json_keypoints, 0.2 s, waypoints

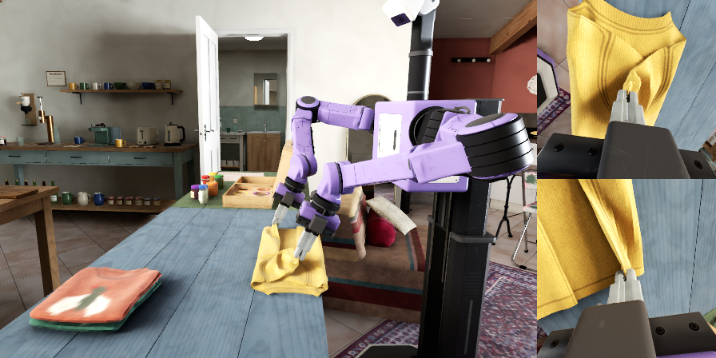R 482 -31 837, 41 -3 -91, 91 -8 41, 3. L 432 285 854, 41 -4 -91, 91 -8 41, 3. Base. Camera 512 1115 1197, 0 -98 -19, -100 0 0
{"right": {"points": [433.0, -27.7, 946.5, 471.8, -30.6, 832.4, 492.4, -32.4, 841.7]}, "left": {"points": [382.6, 288.9, 963.6, 442.0, 283.8, 858.8, 421.6, 285.6, 849.5]}, "base": [0.0, 0.0, 0.000]}

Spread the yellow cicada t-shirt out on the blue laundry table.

{"right": {"points": [429.3, -27.8, 939.1, 470.2, -30.6, 825.7, 491.5, -32.4, 835.9]}, "left": {"points": [377.0, 289.2, 944.8, 439.6, 283.8, 841.8, 418.3, 285.7, 831.5]}, "base": [-0.1, 0.0, 0.000]}
